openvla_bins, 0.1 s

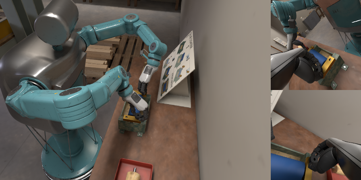R 15 117 829, -3 72 69, 84 39 -38, 21, tips 16 25 124, 24 61 125, 5 61 125. L 44 -2 954, -3 73 68, 44 -60 66, 20, tips 15 -27 124, 24 -61 125, 5 -62 125. Base. Camera 767, 2 -73 -68

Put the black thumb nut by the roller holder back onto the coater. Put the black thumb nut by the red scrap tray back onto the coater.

128 128 128 128 156 155 16 128 128 128 128 128 128 128 128 128 128 128 128 125 157 155 14 128 128 128 128 128 128 128 128 128 128 128 128
